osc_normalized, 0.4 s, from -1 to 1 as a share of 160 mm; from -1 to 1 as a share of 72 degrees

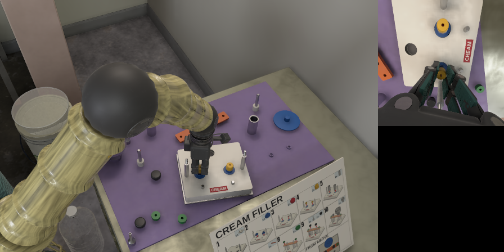R 612 -375 88, 0 0 -100, -86 -51 0, 18. Base. Camera 27 -761 1132, 51 38 -77, 59 -81 0

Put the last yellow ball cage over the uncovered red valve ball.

[-0.002, 0.001, -0.058, 0.000, 0.000, 0.000, 1.00, 0.000, 0.000, 0.000]
